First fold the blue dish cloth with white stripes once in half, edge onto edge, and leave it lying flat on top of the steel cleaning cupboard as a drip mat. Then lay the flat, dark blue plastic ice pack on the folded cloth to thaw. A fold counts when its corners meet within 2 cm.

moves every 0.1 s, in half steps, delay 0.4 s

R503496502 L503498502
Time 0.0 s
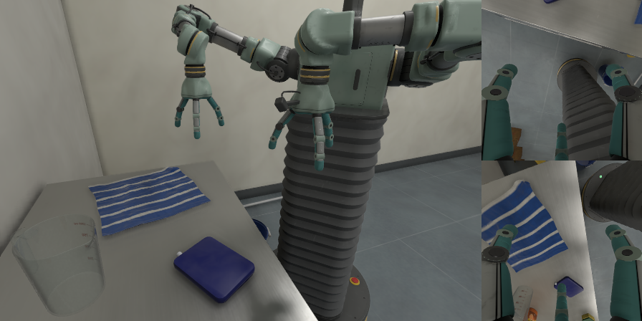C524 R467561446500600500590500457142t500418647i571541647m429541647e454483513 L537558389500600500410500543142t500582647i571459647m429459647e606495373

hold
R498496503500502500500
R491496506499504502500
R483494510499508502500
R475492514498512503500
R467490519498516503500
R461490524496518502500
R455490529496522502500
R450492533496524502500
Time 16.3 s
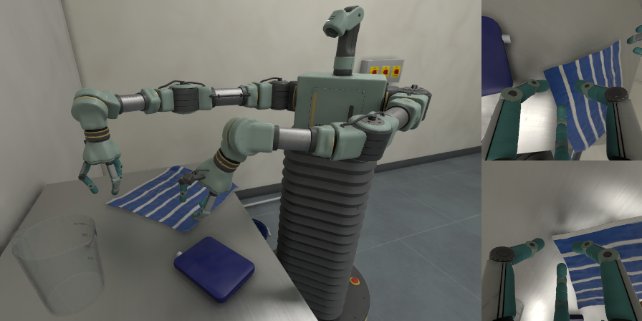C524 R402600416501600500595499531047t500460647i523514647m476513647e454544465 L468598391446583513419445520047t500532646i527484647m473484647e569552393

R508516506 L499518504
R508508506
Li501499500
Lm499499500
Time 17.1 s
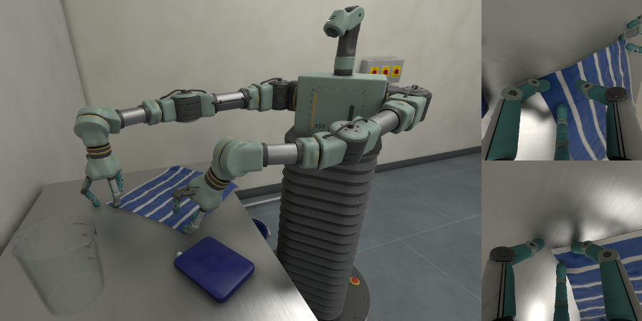C524 R401610416500600500595500531045t500460647i522512646m477512646e455549463 L463608392445582516422443524046t500532646i527486647m473485647e564557400

R508502503t500505500 L505506506t500496500
R509502504t500505500i497499501m504499501 L507504507t500496501i497501501m504501501
R511502505t500505500i496498500m504498500 L510504507t500496501i497501501m504501501
R511502505t500505500i496498500m505498500 L510504507t500495500i497500501
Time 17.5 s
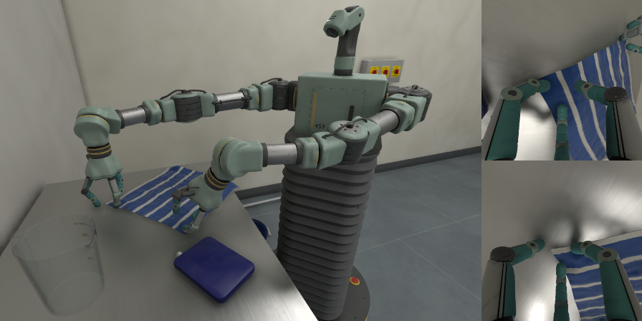C524 R402610416501600500595499531040t500463647i520511646m479511646e455549463 L463608393445582516421443524041t500530646i525487646m475487646e564557400

R511502505t500505500i496498500m504498500 L510504507t500494499i496501500m504501500
R511502505t500505500i496499501m504498501 L510504507t500494500i496500501m504501501
R511502505t500505500i496499501m504498501 L511504505t500495500i496500501m504501501
R511502505t500505500i496498500m504498500 L511504505t500495500i496500501m504501501
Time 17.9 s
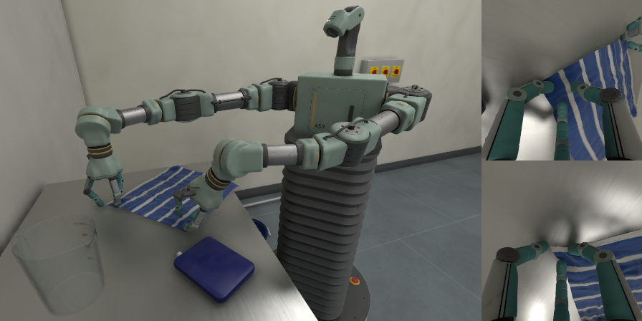C524 R402610417500600500595500531029t500470647i516509646m484509646e454549465 L463609393445582516422443524031t500525647i520490646m480490646e565558399

R511504505t500505500i495498500m505498500 L510504507t500495500i496500500m505501500
R509504504t500505500m505498500 L510504507t500495500i496500500m505501500
R509502504t500505500i496498500 L510504507500500500500t500495500i496500501m505501500
R509502504t500505500i496498500m504498500 L509502504t500495500i497500501m504500501
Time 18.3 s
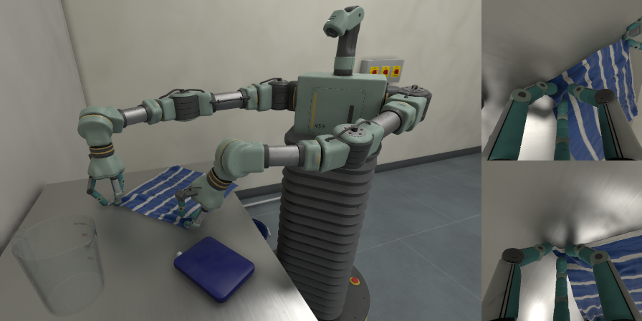C524 R403610417500600500595500531019t500475647i513507647m488506647e453549467 L464609394445582516422443524020t500519647i516493646m484493646e566558398

Rt500506500i496498500m504498500 L509502504t500495500i497500501m504500501
Rt500506500i499501500m505498500 L509502504t500495500i496500501m504501501
Rt500506500m504499500 L510504507t500494499m505501500
Rt500506499m501501499 L510504507t500493499i494500500m506501500
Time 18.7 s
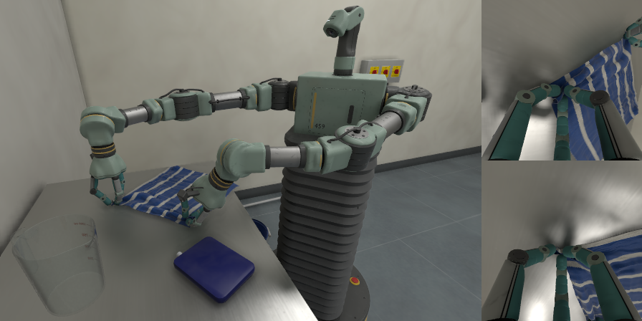C524 R404610417500600500595500531008t500482647i510504647m493503647e452549470 L465610395445582517422443524006t500512647i510496646m491496646e568559396

Rt500506499 L510506507t500497498i497498499m507502499
R505502503t500507499 L510506507t500491495i489502495m510503495
Lt500481489i477509486m521510485
Rt500506497i493496496m507496496 Lt500473484i467513476m529514475
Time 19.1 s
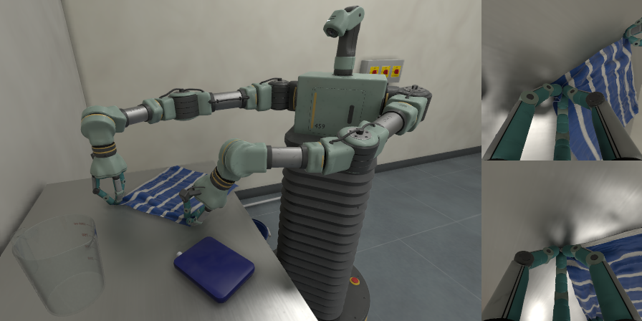C524 R405610417500600500595500531004t500488647i511504647m495502647e452549470 L466610396445582516422442524003t500510649i511498648m493498648e569560395

Rt500514491i481489488m519489487 Lt500472482i465514473m531515472
Rt500522485i472483478m528483477 Lm530516473
Rt500524484i469482475m530482474 L506504502m530516473
Rt500522485
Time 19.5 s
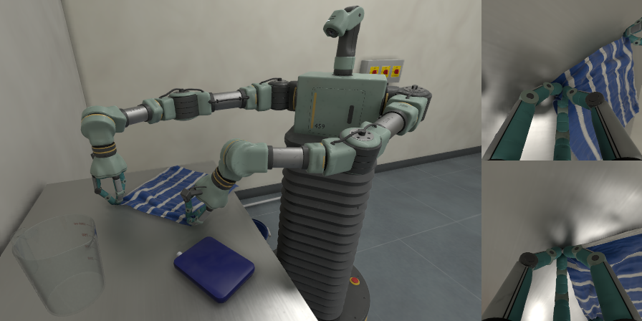C524 R404610417500600500595500531003t500491647i510506647m493504647e452549471 L466610396445582516422442524001t500508647i512499647m495499647e570560394

Rm529485475
R505498503 L505500503
R507492505 L505494503
R509482509 L502484504
R509472511 L501472506498500499500
R510460517 L500458507496502502500i465515474
R511446520 L498444510495502504500e489476505
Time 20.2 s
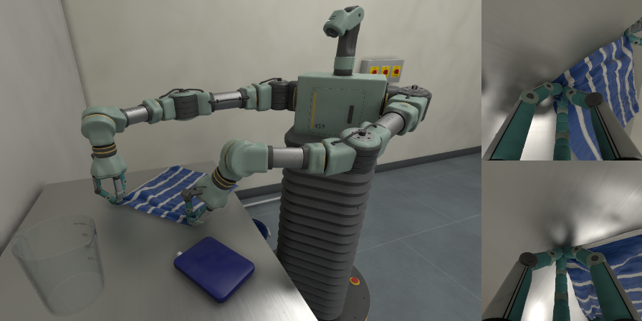C524 R405610418500600500595500531000t500493646i509506646m495502646e451549471 L466610396445582516422442524000t500508647i512499647m495499647e570560394

R511444522500498500500 L496440509494504505500e491478506
R508448520 L494444508
R506464516500498500500 L497462508495502504500
L499478504
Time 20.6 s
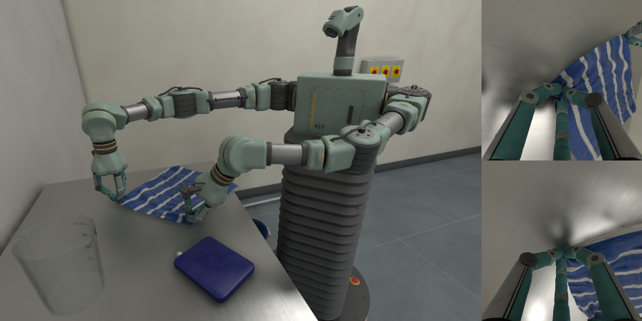C524 R405606419500600500595500531000t500493646i509506647m495502646e450546475 L466606397445582516422443525000t500508647i512499647m495498647e569556393

hold
hold
hold
hold
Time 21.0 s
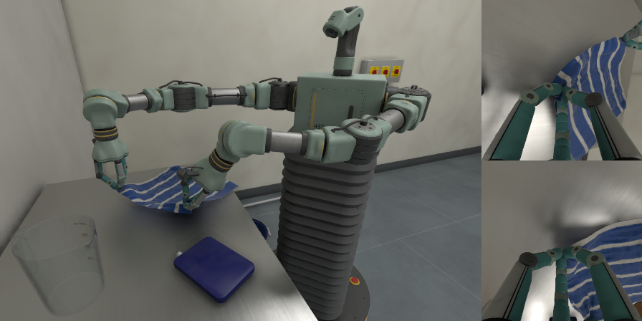C524 R406599422500600500595500532000t500493646i509506647m495502646e449543478 L464598398444581515424442528000t500508647i512499647m495498647e569554394

hold
R503496502
R502494501
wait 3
R502488511500498500500 L498490503498502503500
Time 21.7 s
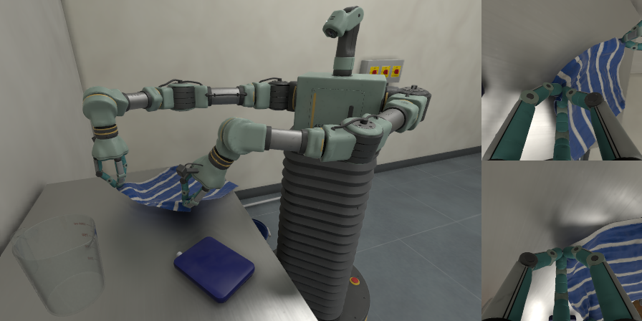C524 R406598422500600500595500532000t500493646i509506647m495502646e449543479 L464597398443581514424442528000t500508647i512499647m495498647e569553394

R498478520500496500500 L491480506494504508500
R492466539500492500500 L480468511488506514500
R490456549500490500500 L472460512483508517500
R489450558500486500500 L467456516479508519500
R491446562500484500500 L464454516478508521500
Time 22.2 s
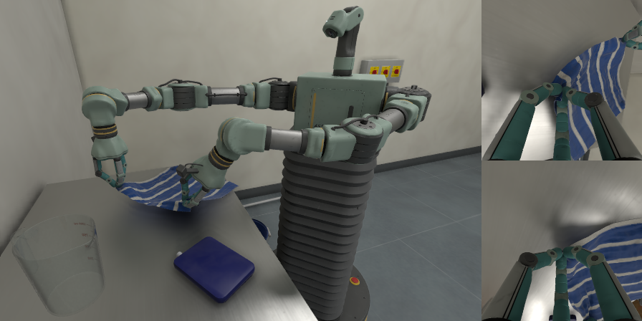C524 R406597422500600500595500532000t500493646i509506647m495502646e449543478 L464597398443581514424441528000t500508647i512499647m495498647e569553394

R492448563502480501500 L463454518477508518500
R495450563500480500500 L461456517477508516500
R498458552500480500500 L468464514479508512500
R499468543500484500500 L475472512483506510500
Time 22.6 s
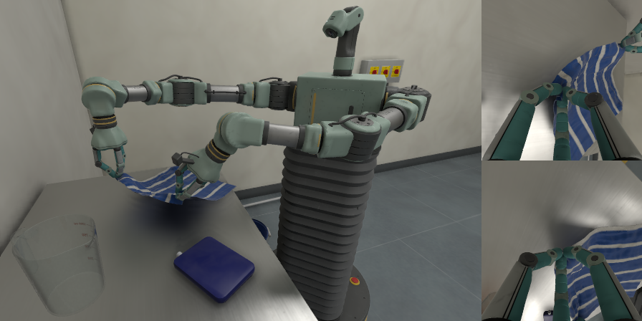C524 R403590430501600500592500538000t500493646i509506647m495502646e448538486 L458591400436576509432438538000t500508647i512499647m495499647e567551395

R502480526 L487482508
hold
L503496502499500502500
hold
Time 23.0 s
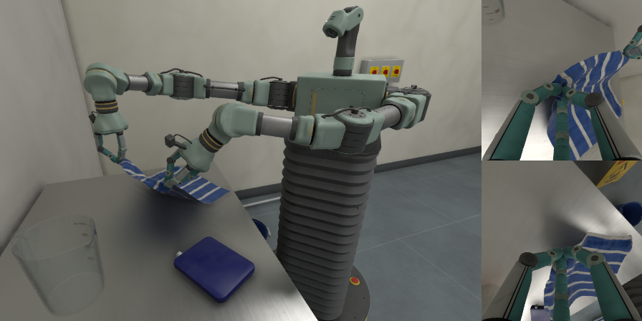C524 R402584439500600500588500547000t500493646i509506647m495502646e447535493 L452585402430571504438437548000t500508647i512499647m496499647e564548399

hold
hold
hold
hold
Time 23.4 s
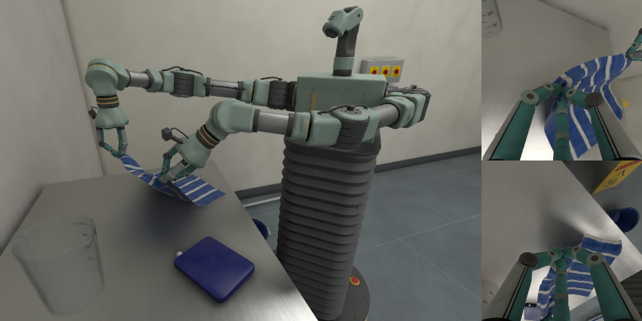C524 R401582442500600500586500551000t500493646i509506647m495502646e447534495 L450583403428570502441438551000t500508647i511499647m496498647e563547400

hold
hold
hold
R503496502
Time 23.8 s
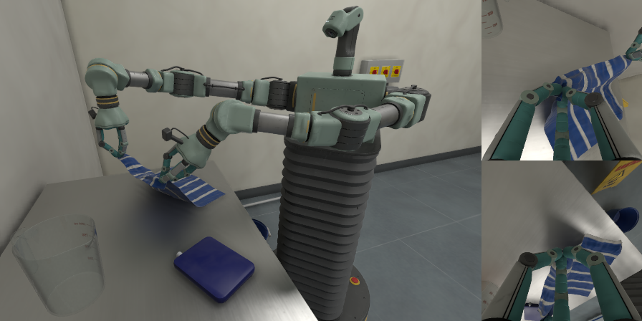C524 R401582442500600500586500551000t500493646i509506647m495502646e447534495 L450583403428569502441438551000t500508647i511499647m496498647e563548400

hold
R505496503
R513494509500494500500 L511496508498500499500
R524492522500484500500 L520494517497502498500
R537492534500474500500 L532494527496504495500
R548492546500464500500 L541494539495506494500
R556494552500460500500 L548498543495506494500
R557500555500456500500 L549502544495506494500
